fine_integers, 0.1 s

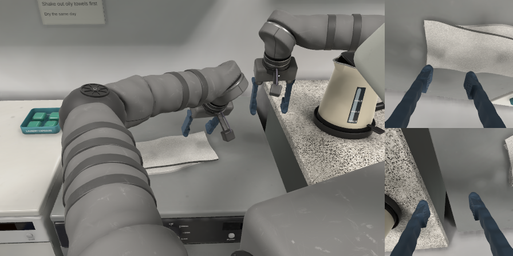R 619 -254 1001, 23 -17 -96, 39 92 -6, 70. L 676 -62 942, 54 3 -84, 9 99 9, 56. Camera -50 261 1497, 76 -32 -57, -39 -92 0
61937,-25435,100104,5668,28162,-1732,6982,67605,-6240,94221,1523,25699,799,5592

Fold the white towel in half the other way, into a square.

61160,-28708,101003,6394,28049,-1955,6981,67552,-8687,92402,1543,25408,733,5592
